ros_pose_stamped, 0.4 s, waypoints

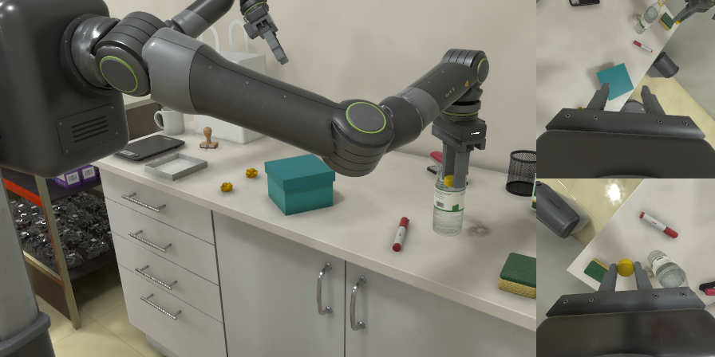R 480 -632 182, 1 0 -100, 74 68 0, 31. L 622 -171 369, -5 -54 -84, -88 -38 30, 58. Camera -450 -821 571, 77 51 -39, 53 -84 -5
right_pose: {position: {x: 0.4803, y: -0.6318, z: 0.1822}, orientation: {x: 0.402, y: 0.916, z: -0.001, w: 0.003}}
right_gripper: {position: 0.0307}
left_pose: {position: {x: 0.6216, y: -0.1712, z: 0.3693}, orientation: {x: 0.821, y: -0.495, z: 0.124, w: 0.255}}
left_gripper: {position: 0.0575}

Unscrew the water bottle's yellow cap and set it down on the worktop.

right_pose: {position: {x: 0.4800, y: -0.6321, z: 0.0797}, orientation: {x: 0.402, y: 0.916, z: -0.002, w: 0.003}}
right_gripper: {position: 0.0239}
left_pose: {position: {x: 0.6224, y: -0.1719, z: 0.3690}, orientation: {x: 0.821, y: -0.495, z: 0.124, w: 0.255}}
